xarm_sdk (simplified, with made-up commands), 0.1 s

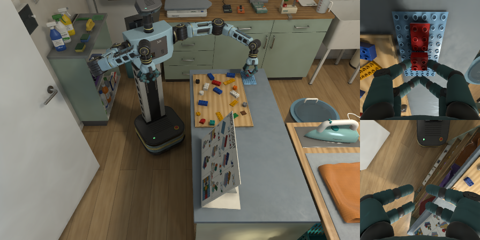R 415 -178 1146, 0 0 -100, 0 100 0, 19, tips 19 -18 109, 19 17 109, -19 17 109, -19 -17 109. L 467 600 912, 17 -11 -98, 52 86 -1, 25, tips 19 19 130, 19 -22 131, -19 -5 126, -19 6 126. Base. Camera 1472 -561 2037, -58 32 -75, 50 86 -3
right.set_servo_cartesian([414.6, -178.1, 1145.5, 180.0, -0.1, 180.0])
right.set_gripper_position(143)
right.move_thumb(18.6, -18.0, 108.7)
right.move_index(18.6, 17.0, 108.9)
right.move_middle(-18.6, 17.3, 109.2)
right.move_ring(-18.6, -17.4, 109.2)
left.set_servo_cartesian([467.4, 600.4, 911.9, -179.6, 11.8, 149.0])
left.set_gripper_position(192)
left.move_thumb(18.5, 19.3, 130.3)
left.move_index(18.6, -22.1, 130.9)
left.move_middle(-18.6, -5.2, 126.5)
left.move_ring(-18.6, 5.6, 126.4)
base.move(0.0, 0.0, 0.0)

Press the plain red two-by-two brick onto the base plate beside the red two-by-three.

right.set_servo_cartesian([414.4, -178.1, 1145.5, 179.9, -0.2, 180.0])
right.set_gripper_position(145)
right.move_thumb(18.6, -18.1, 108.8)
right.move_index(18.6, 17.2, 109.0)
right.move_middle(-18.6, 17.4, 109.1)
right.move_ring(-18.6, -17.5, 109.1)
left.set_servo_cartesian([467.2, 600.9, 898.5, -179.6, 11.8, 149.0])
left.set_gripper_position(76)
left.move_thumb(18.5, 1.3, 123.3)
left.move_index(16.6, 8.1, 117.7)
left.move_middle(-18.6, 7.9, 119.4)
left.move_ring(-18.6, -8.0, 118.7)
base.move(0.1, -0.1, 0.0)
